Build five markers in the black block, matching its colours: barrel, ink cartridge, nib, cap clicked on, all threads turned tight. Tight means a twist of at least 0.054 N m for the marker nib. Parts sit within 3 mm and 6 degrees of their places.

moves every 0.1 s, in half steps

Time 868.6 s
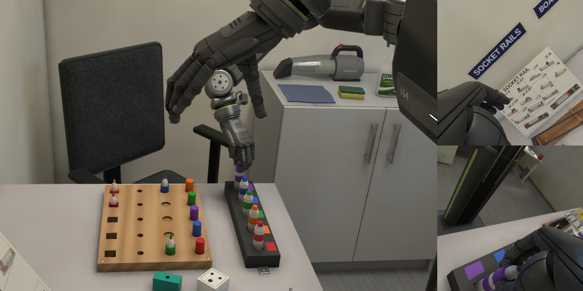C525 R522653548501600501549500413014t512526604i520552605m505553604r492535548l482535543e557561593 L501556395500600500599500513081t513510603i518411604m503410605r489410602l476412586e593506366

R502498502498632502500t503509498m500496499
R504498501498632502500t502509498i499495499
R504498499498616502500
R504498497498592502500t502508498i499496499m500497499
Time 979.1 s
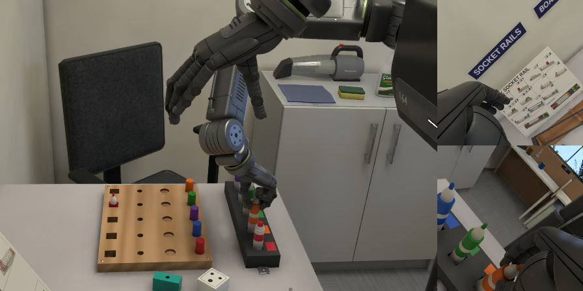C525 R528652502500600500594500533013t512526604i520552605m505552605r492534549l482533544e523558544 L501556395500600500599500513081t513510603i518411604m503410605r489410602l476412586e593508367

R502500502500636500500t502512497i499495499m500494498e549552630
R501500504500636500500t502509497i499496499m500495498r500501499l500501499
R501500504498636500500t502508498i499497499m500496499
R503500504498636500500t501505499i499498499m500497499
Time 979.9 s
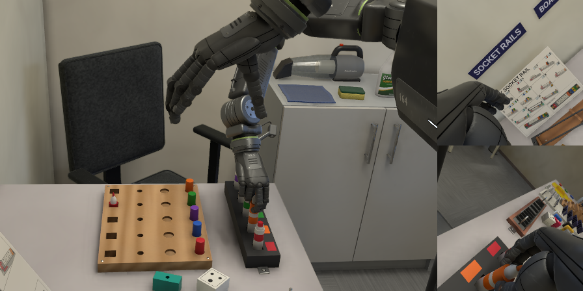C525 R528653503500600502523502403015t512525604i520553605m505553605r492535548l482535544e542565579 L501555395500600500599500513081t513510603i518411604m503410605r489410602l476412586e593508367

R507498495496596501500t502512496i499494498m499494498r499501499e561544548
R507498495496600501500t503510497l500500499e582580549
R504498497498612502500i499495498
R498498502501624504500t505511497
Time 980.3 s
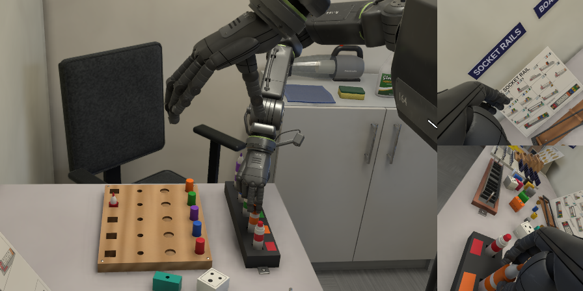C525 R529653502502600501465502406013t510526604i520552605m505553605r491536548l481535543e554575587 L501556395500600500599500513081t513510603i518411604m503410605r489410602l476412586e593508367

R496496503499632506500t506512496i499495498m500493497r500500499
R496496501497622507500t506513496i499494498m500492497
R498494498497604507500t506511497i499494499m500493498e507566470
R500496498499580504500t503504499i499497499m500499500
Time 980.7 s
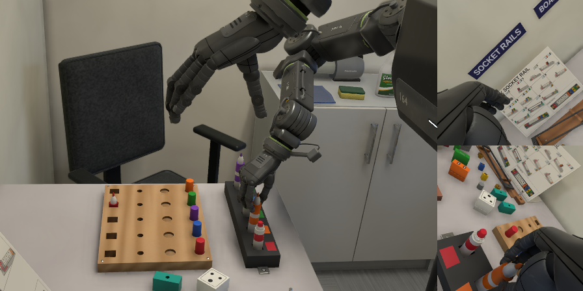C525 R528653503501600500413501451010t510528603i521554605m505548604r491536547l481535543e560588586 L501555395500600500599500513081t513510603i518411604m503410605r489410602l476412586e593508367

R502496498500562502500t499498501i499499500m500505502r500500501
R502496498500546502500t499497500i499500499m500507501
R502496498500532502500t500497500i500501499m500506501
R502498498500520502500t501497500i500502500m500505500
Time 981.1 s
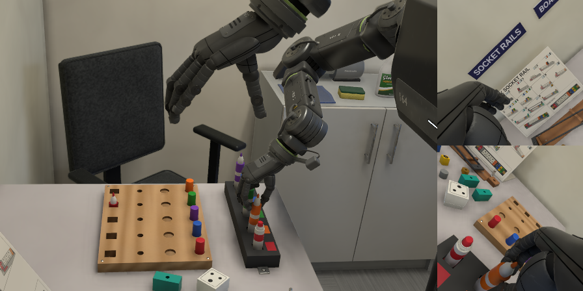C525 R528653502501600500402501481016t509525603i520554605m505553605r491536548l481535543e559594582 L501555395500600500599500513081t513510603i518411604m503410605r489410602l476412586e593508367

Rt501495500i500504500m500505500
Rt501496500m500505500r500499502l500499503
Rt502496500r500498503
Rt502498501r500499502l501499505
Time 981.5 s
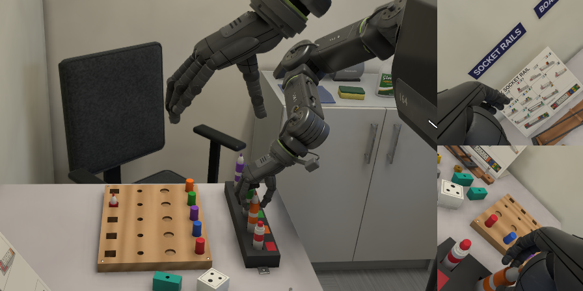C525 R528653502500600500401500485025t510521604i520558605m505559605r491535550l481534545e559595581 L501555395500600500599500513081t513510603i518411604m503410605r489410602l476412586e593508367

Ri500501501m501500500r500498503
Rt501499501r500498503l500500502
Rl500500501
Rr500500502l500500501
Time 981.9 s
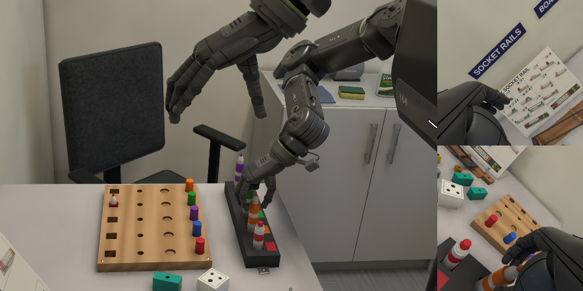C525 R528653502500600500401500485027t512519605i520559606m505559605r491533553l482534548e559595581 L501555395500600500599500513081t513510603i518411604m503410605r489410602l476412586e593508367

hold
hold
Rr500501501l501500501
hold
Rr500501501
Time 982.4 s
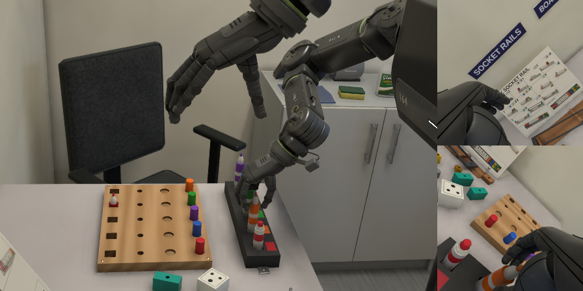C525 R528653502500600500401500485028t512519605i520559606m506559605r491533555l482534550e559595581 L501555395500600500599500513081t513510603i518411604m503410605r489410602l476412586e593508367

R502492502t501502500i500498500l500499501
R502476500500502500500t501507498i500496499m500497499l500499500e482480499
R501458496t501502500i500499500m499500500e440438494
R500446498500504500500t501507498i500496499m500497499e406394484
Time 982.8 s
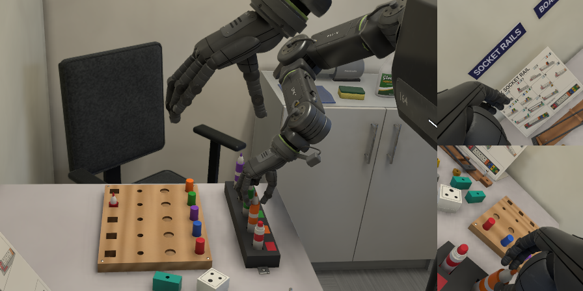C525 R528648502500600499401500486022t513523604i520557605m505558605r492534555l482533550e556592581 L501555395500600500599500513081t513510603i518411604m503410605r489410602l476412586e593508367

R494440503t501511497i499494498m500495498r500500498l500500498e401370481
R493436507502504500500t500499500i500499500m500501500r500500501l501500500e422374481
R486434511502504500500i500503501m500501502r500500501l500500501e449390488
R460434515502506500500t499492502m500502502r500500501l500500501e476412504
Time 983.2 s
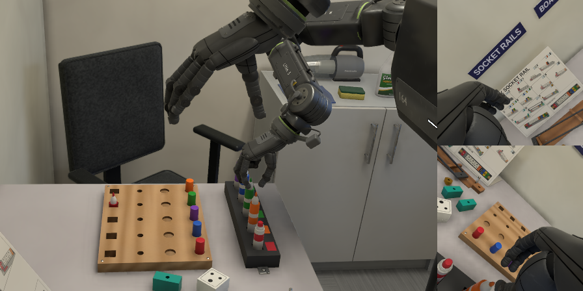C525 R526638503499600500401499488020t513524604i520556605m505557605r492534556l482533550e542572578 L500556395500600500599500513081t513510603i518411604m503410605r489410602l476412586e593508367

R431444522500506498500e498432514
R399476528500506500500e504458513
R382508533500506500500e503480508
R372530534500506500500e495496495
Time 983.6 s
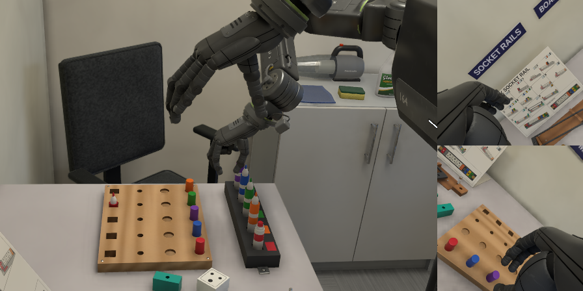C525 R512634506500600500400500491023t513522604i520557605m505557606r492534555l482533550e542563580 L501555395500600500599500513081t513510603i518411604m503410605r489410602l476412586e593508367

R370536537500506500500e487498486
R370538537500506502500
R370538537500506502500
R370538537500506502500
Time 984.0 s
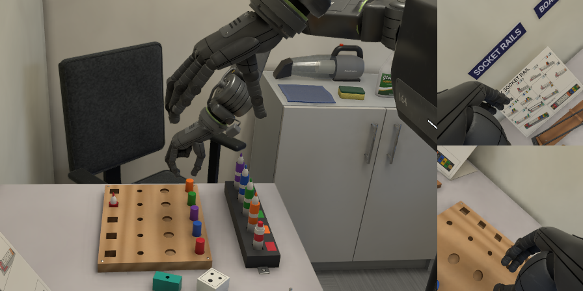C525 R489640512501600500400501495023t513522604i520557605m505557606r492534555l482533550e539563577 L501555395500600500599500513081t513510603i518411604m503410605r489410602l476412586e593508367

R370538537500506502500e468514455
R370538537500506502500e464518445
R370540535500506502500e462522435
R374544534500506502500e460534424
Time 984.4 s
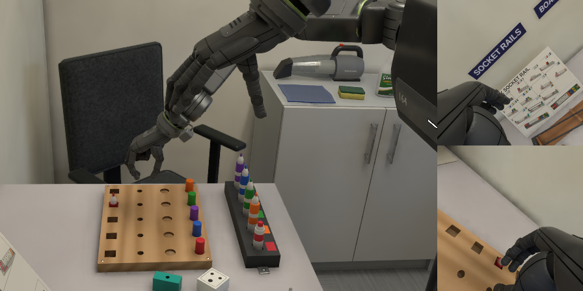C525 R464648519501600500400501499023t513522604i520557605m505557606r492534555l482533550e534566568 L501555395500600500599500513081t513510603i518411604m503410605r489410602l476412586e593508367

R383556530500506502500e462542409
R411578524501506504500
R442594516501506504500
R471588509501506504500
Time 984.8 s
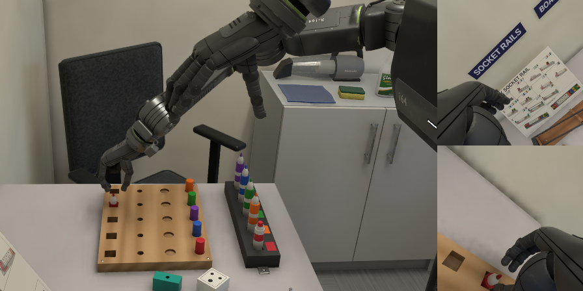C525 R448661522501600499400501502023t513522604i520557605m505557605r492534555l482533550e529575553 L501556395500600500599500513081t513510603i518411604m503410605r489410602l476412586e593508367

R491568506500506502500
R500538502
hold
hold
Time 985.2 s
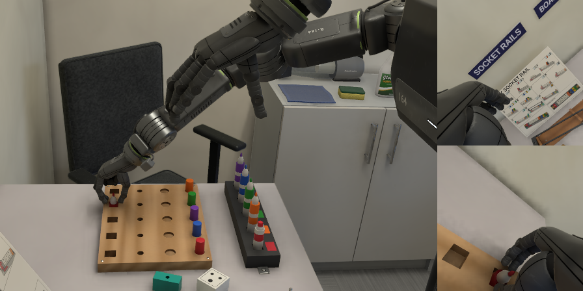C525 R447667523500600499400500504023t513522604i520557605m505557605r492534555l482533550e529582547 L501555395500600500599500513081t513510603i518411604m503410605r489410602l476412586e593508367

hold
hold
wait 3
R506498499
hold
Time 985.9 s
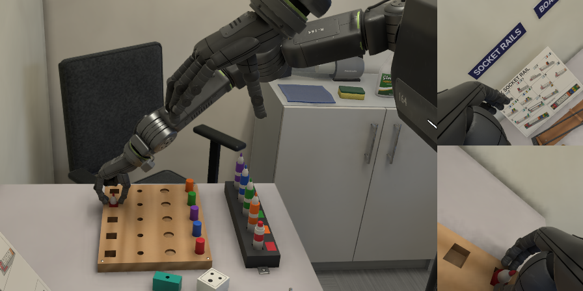C525 R448667522500600500400500504023t513522604i520557605m505557605r492534555l482533550e529582547 L501555395500600500599500513081t513510603i518411604m503410605r489410602l476412586e593508367

hold
hold
Rt500504500i500496500m500496500
Rt500505500i500495500m500494500
Ri500494500
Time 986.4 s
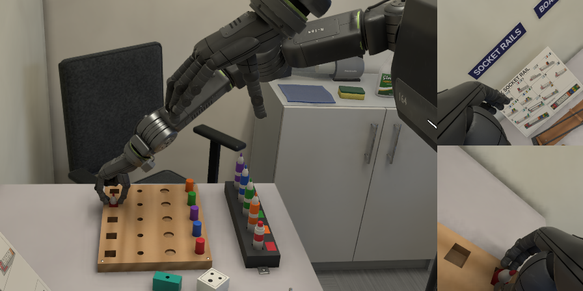C525 R448667522500600500400500504017t513524604i520554606m505554606r492534555l482533550e529582547 L501555395500600500599500513081t513510603i518411604m503410605r489410602l476412586e593508367

Rt500504500i500494500m500494500
Rt500503500i500494500m500494500
Rt500499500i500494499m500494499
R504500501i500494500m500499499
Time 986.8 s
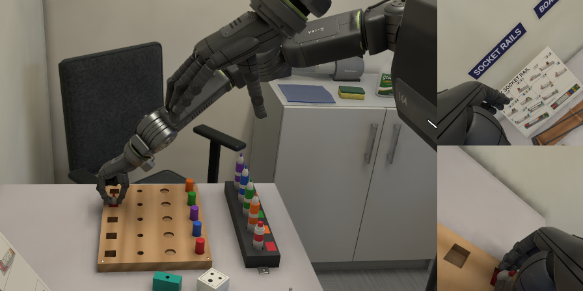C525 R448667522500600500400500504010t513526605i520548606m506550607r492534555l482533550e529582547 L501555395500600500599500513081t513510603i518411604m503410605r489410602l476412586e593508367

Rt500503499i500498499m500496498
R504494501500496500500r500500499l500500499
R506480501500486500500
R506456501500474500500r500500498
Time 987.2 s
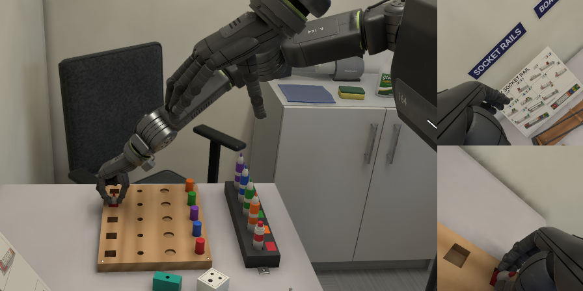C525 R447667523500600500400500502010t513526604i520547605m506550606r492534555l482533549e529581548 L501556395500600500599500513081t513510603i518411604m503410605r489410602l476412586e593508367

R508420499500466500500l501500499
R513390496500464500500e503424564
R527374491500464500500e508414572
R548382482500464500500e516414570
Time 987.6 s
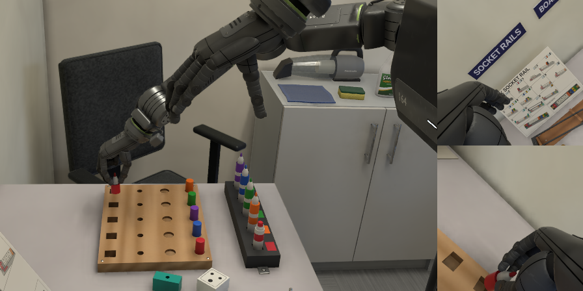C525 R449651522500600500402500482009t513526604i520547605m506548605r492534553l482533548e529570558 L501555395500600500599500513081t513510603i518411604m503410605r489410602l476412586e593508367

R579416466500462498500
R608454455500462498500
R625482446500462498500
R630494443498462498500
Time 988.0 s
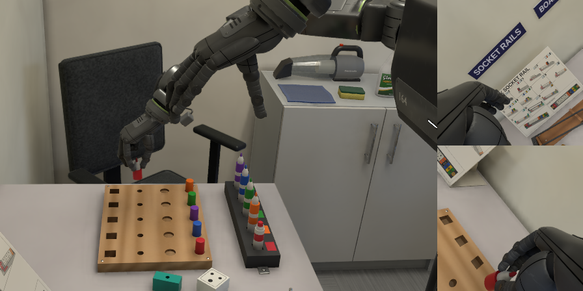C525 R464640516500600501408500461009t513526604i520547605m506548605r492534553l482533548e535561570 L501555395500600500599500513081t513510603i518411604m503410605r489410602l476412586e593508367

R630498441498462498500m500499500
R632500443498462498500e524500530
R632500443500464498500
R632500443500464498500
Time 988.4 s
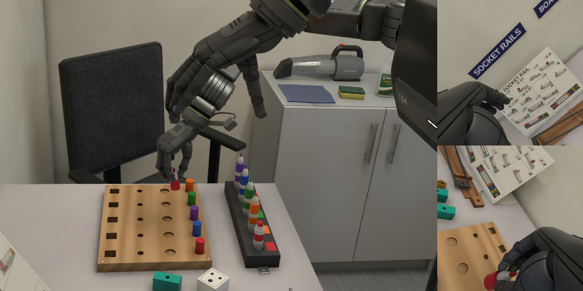C525 R486640506500600500419500442009t513526604i520547605m506548606r492534553l482533548e539561577 L501555395500600500599500513081t513510603i518411604m503410605r489410602l476412586e593508367

R630500443500462498500
R630500443500462498500
R630500443500462498500e502510502
R630502441500462498500e495510495
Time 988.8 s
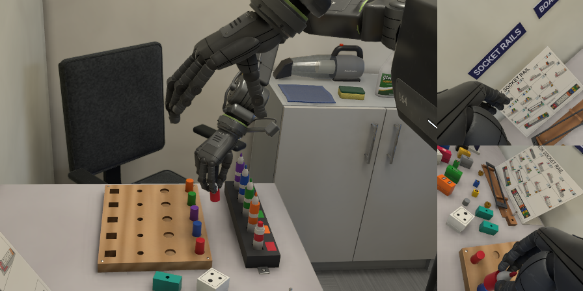C525 R505640498500600500431500428009t513526604i520547605m506548606r492534553l482533548e542564579 L501555395500600500599500513081t513510603i518411604m503410605r489410602l476412586e593508367

R628502443500462498500e492516487
R617506447498462498500e489520482
R587514463498464498500e487512482
R557520476498466498500e486508480
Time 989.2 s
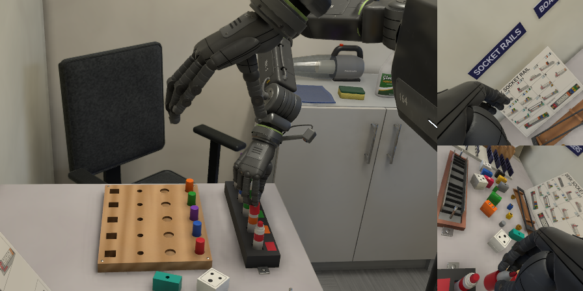C525 R527641488500600500451500413009t513526604i520547605m506548606r492534553l482533548e540566577 L501556395500600500599500513081t513510603i518411604m503410605r489410602l476412586e593508367

hold
hold
R504502499500496500500
hold
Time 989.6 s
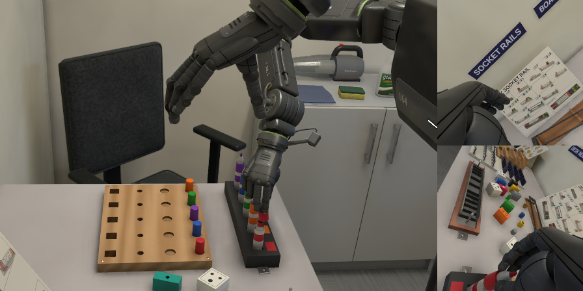C525 R530643487501600500459500409009t513526604i520547605m506548606r492534553l482533548e539567576 L501556395500600500599500513081t513510603i518411604m503410605r489410602l476412586e593508367

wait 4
R500498502
hold
hold
hold
R502502500501500506500
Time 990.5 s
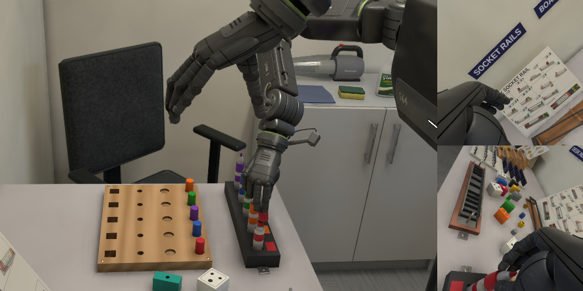C525 R530643487500600500460500408009t513526604i520547605m506548606r492534553l482533548e539566576 L501555395500600500599500513081t513510603i518411604m503410605r489410602l476412586e593508367

R502506498500500514500
R504508497499500520500
R504508497499500520500
R504512499500500514500
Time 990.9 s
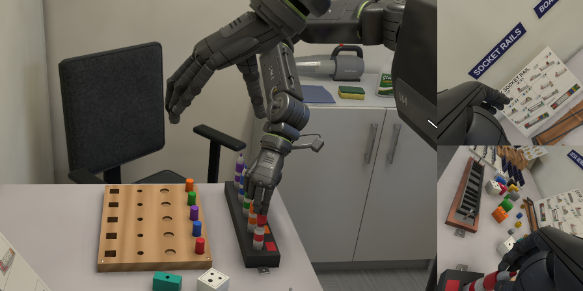C525 R530644486493600500460497408009t513526604i520547605m506548606r492534553l482533548e541570576 L501556395500600500599500513081t513510603i518411604m503410605r489410602l476412586e593508367

R502516500
R500518500
R500514500
R502508502
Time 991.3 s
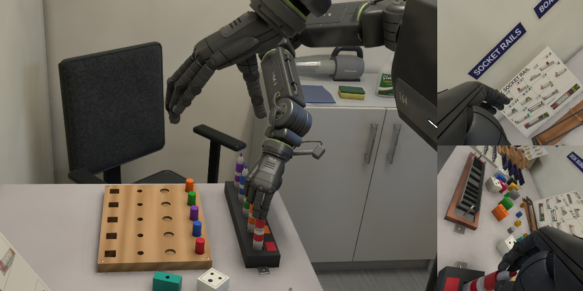C525 R530647486488599500460496408009t513526604i520547605m506548606r492534553l482533548e541573576 L501555395500600500599500513081t513510603i518411604m503410605r489410602l476412586e593508367

hold
hold
hold
hold
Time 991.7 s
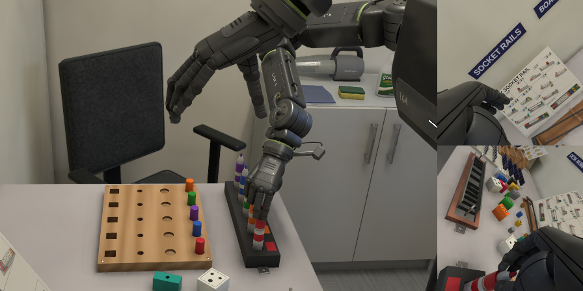C525 R530648486488599500461495408009t513526604i520547605m506548606r492534553l482533548e541574576 L501555395500600500599500513081t513510603i518411604m503410605r489410602l476412586e593508367

hold
hold
hold
hold
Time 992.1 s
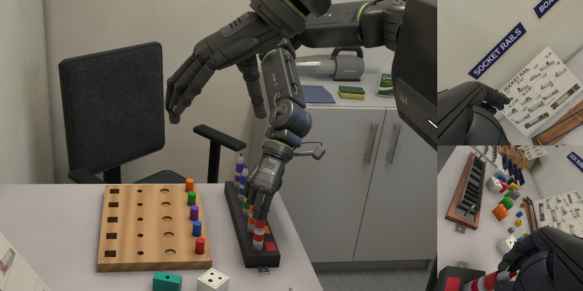C525 R530648486488599500461495408009t513526604i520547605m506548606r492534553l482533548e541574576 L501556395500600500599500513081t513510603i518411604m503410605r489410602l476412586e593508367

hold
hold
hold
hold
hold
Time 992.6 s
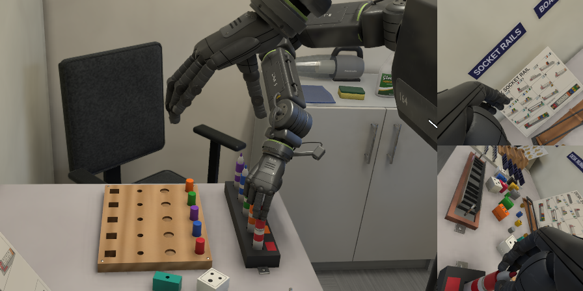C525 R530648486488599500461495408009t513526604i520547605m506548606r492534553l482533548e541574576 L501555395500600500599500513081t513510603i518411604m503410605r489410602l476412586e593508367

hold
R500502500500540500500t501505499i499498500e505534491
R500502500500574500500t501506499r500501499l500501499
R500500500498572500500r500501498e526582487
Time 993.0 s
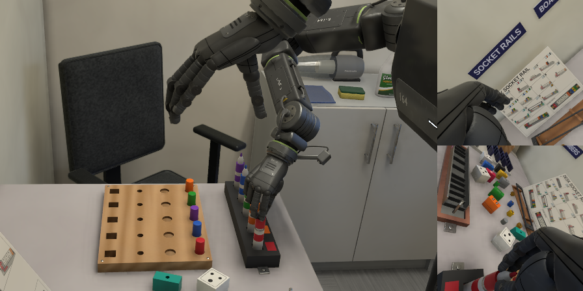C525 R530648486489599503440496420009t513526604i520547606m506548606r492534553l482533548e542578575 L501555395500600500599500513081t513510603i518411604m503410605r489410602l476412586e593508367

R500500500498544502500m499498499l500501498e547588500
Re563586511
Rr500500499e569582512
Re573578510
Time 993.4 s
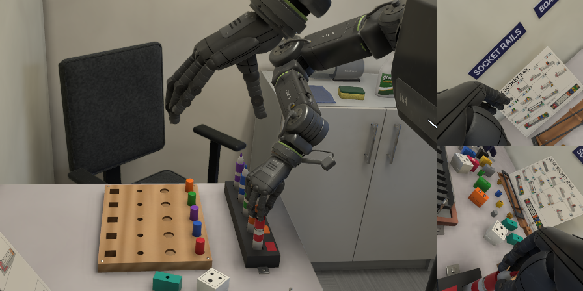C525 R530648486489599504430495428008t513527604i520547606m505548606r492534551l482534546e550592576 L501556395500600500599500513081t513510603i518411604m503410605r489410602l476412586e593508367

Re576576503
Re581576496
Re583576488
Re588576479
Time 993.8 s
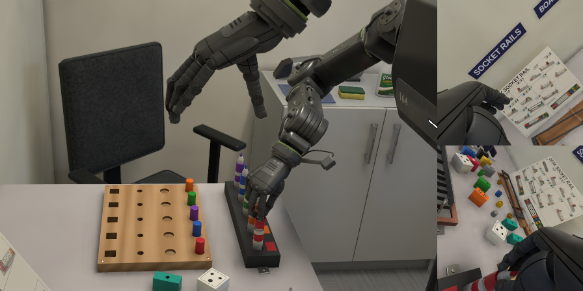C525 R530648486489599504431495428008t513527604i520547606m505548606r492534551l482534546e563605576 L501555395500600500599500513081t513510603i518411604m503410605r489410602l476412586e593508367

Re592576468
Re596576457
Re600574444
Re602570432
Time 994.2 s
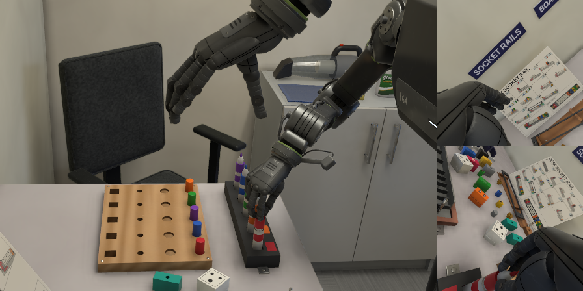C525 R530648486489599504431495428008t513527604i520547606m505548606r492534551l482534546e579617570 L501555395500600500599500513081t513510603i518411604m503410605r489410602l476412586e593508367

R502502502500514500500t501503499m500499500e605566415
R500502502500550500500t500501500i500499500e601562391
R500502502502568500500t500499500i500501500m500501500
R502500502500534502500t500499500i500502500m500502500
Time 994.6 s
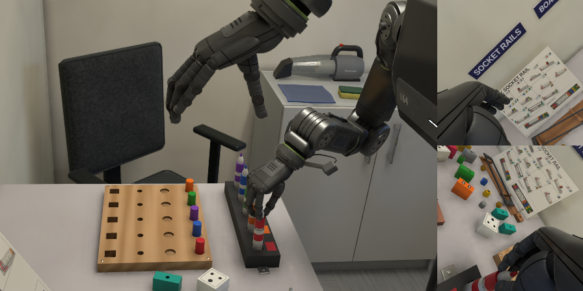C525 R530648486490599506417495444009t512526605i520547606m505548606r492534551l482534546e596628554 L501555395500600500599500513081t513510603i518411604m503410605r489410602l476412586e593508367

R502500500501476504500t500498500i500503500m500503500e480486534
R502500502501420506500t500497500i500504500m500504500
R503502504501386506500t500493500i500510500m500509500r500500501l500500501
R505500505501370504500t501490500i500511500m500509500r500500502l500499502
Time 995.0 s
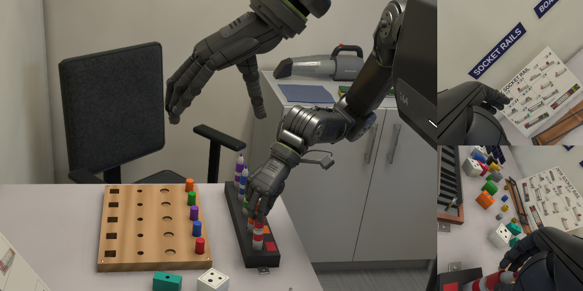C525 R530648486486599503446494416021t512521605i520554606m505555605r492534552l482534547e589623564 L501556395500600500599500513081t513510603i518411604m503410605r489410602l476412586e593508367

R505500503500366502500t501494500i500508500
R503500504502366502500t500499500r500500502l500499502e383422549
R503500504503366504500t500502500r500500502
R503500504503364504500l500500501
